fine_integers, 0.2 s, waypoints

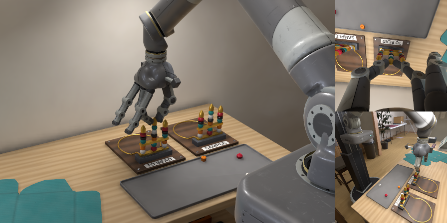R 717 -123 147, 0 0 -100, 8 100 0, 9, tips 0 -17 176, 30 106 171, 0 15 178, -30 111 168. Camera -307 724 782, 68 -60 -42, -65 -76 3
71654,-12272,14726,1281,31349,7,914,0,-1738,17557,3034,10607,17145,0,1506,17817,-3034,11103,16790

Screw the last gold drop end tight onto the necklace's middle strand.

71663,-12275,14712,8697,30147,-10,0,0,-1289,17390,3034,11106,16749,0,735,17535,-3034,10549,17149
